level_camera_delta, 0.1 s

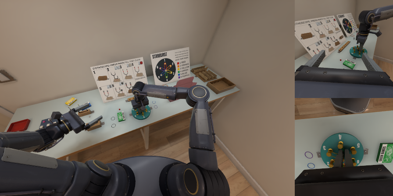R -49 627 427, 0 100 0, -93 0 -38, 6. L -302 470 314, 59 24 78, 77 12 -62, 110. Base. Camera 674, 0 75 66, 100 0 0

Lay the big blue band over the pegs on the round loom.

R500497500500500500502 L500500500500500500500 B500500500
